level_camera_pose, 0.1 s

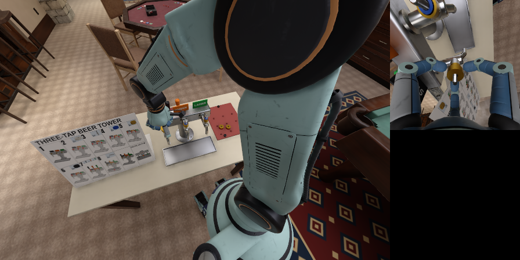R -138 504 314, 0 100 0, -52 0 -85, 35, tips 0 -26 132, 22 13 133, -22 12 133. Base. Camera 741, 0 85 53, 100 0 0
R466626329500600500448500415035t500500500i500500500m500500500 B500500500

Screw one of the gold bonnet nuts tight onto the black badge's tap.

R466626328500600500494500400035i499499500m500499500
